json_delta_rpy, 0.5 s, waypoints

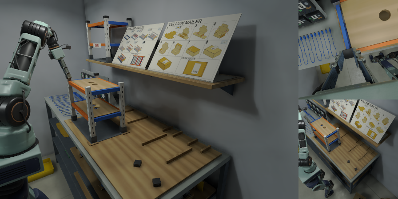R 372 518 360, 31 0 -95, 0 -100 0, 31. Base. Camera 70 -777 568, 59 75 -30, 79 -62 1

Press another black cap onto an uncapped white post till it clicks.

{"arm": {"position": {"x": 0.0, "y": 1.4, "z": -1.0}, "grip": 0.33}}
